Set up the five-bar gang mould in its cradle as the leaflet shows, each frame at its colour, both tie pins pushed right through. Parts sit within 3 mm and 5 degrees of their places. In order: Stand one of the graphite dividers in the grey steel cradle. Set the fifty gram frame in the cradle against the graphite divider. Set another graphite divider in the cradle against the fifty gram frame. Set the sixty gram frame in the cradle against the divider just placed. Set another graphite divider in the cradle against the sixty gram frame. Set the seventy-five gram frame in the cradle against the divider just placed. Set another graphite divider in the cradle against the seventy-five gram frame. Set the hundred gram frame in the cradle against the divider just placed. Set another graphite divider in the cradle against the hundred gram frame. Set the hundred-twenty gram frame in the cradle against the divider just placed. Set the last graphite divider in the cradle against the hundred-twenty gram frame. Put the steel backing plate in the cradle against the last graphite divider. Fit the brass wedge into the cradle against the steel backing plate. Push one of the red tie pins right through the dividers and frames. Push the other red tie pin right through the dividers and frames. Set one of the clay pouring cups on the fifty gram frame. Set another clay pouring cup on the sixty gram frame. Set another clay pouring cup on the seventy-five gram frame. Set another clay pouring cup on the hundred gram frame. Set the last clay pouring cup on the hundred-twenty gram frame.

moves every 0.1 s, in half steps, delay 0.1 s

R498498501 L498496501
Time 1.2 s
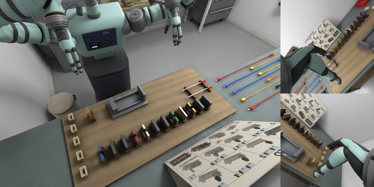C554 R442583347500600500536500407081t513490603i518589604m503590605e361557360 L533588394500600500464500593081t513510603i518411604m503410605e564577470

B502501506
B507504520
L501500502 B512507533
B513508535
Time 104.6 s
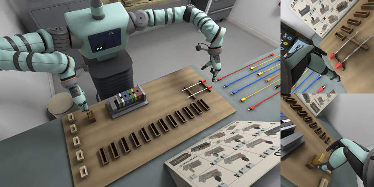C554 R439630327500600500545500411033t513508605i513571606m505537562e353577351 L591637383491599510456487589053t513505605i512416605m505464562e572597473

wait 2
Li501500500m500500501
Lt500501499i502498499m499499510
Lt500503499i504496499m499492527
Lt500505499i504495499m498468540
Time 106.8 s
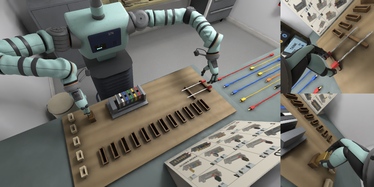C554 R439637327500600499546499411016t513520604i512559605m505537559e353579350 L591644383490599510455486588042t513487605i518432605m504432605e572600472

Rm500500497 Lt500494499i500503499m500501499
Lt500499500i500502500m500501500
Lt500497500i500503500
Rm500500498 Lt500493499i500506500m500504500
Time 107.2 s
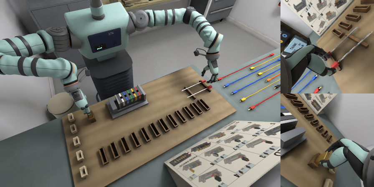C554 R439637327500600499546499411016t513520604i513559605m505537556e353579350 L591644383490599510455487588036t513484604i518436605m504436605e572600472

Lt500501500i501500500m500501500
Lt500502500i500499500
Rm500501498 Li500497500
R499488503
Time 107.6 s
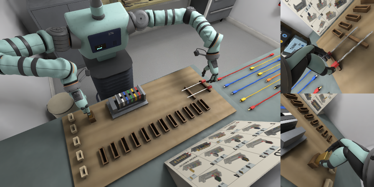C554 R439637327500600499546499411016t513520604i513559605m505537554e353579350 L591644383490599510455487588032t513483604i518438605m504438605e572600472

R499472503
R498446501
R498420501
R511408508
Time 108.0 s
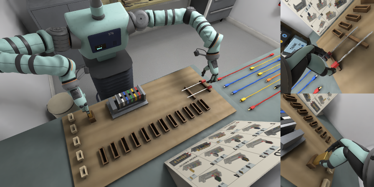C554 R439631327500600499545499411016t513520604i513559605m505538553e353577351 L591644382490599510455486588035t513485604i518437605m504437605e572599472

R532412520e535462494
R558434532 L499498503
R578466542
R586492545
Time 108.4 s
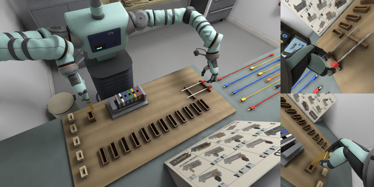C554 R445614331500600499545499411016t512520604i513559605m505538553e359570350 L591644383490599510455487588035t513485604i518437605m504437605e572599472

R584502544502500499500
R569502537
R547502528
R526500516
